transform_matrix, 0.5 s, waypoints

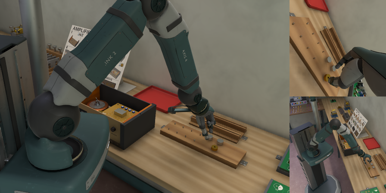R 458 399 90, 32 -11 -94, 35 94 0, 17, tips 15 24 124, 15 70 125, 6 43 74. Base. Camera 334 -535 722, -11 87 -48, 99 16 5
matrix: -0.881 0.349 0.320 0.458 0.329 0.937 -0.114 0.399 -0.339 0.005 -0.941 0.090; gripper: 0.017; thumb: 0.015 0.024 0.124; index: 0.015 0.070 0.125; middle: 0.006 0.043 0.074
base: 0.000 0.000 0.000

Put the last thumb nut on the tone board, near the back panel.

matrix: -0.868 0.365 0.335 0.481 0.347 0.931 -0.115 0.395 -0.354 0.016 -0.935 0.082; gripper: 0.018; index: 0.015 0.069 0.125
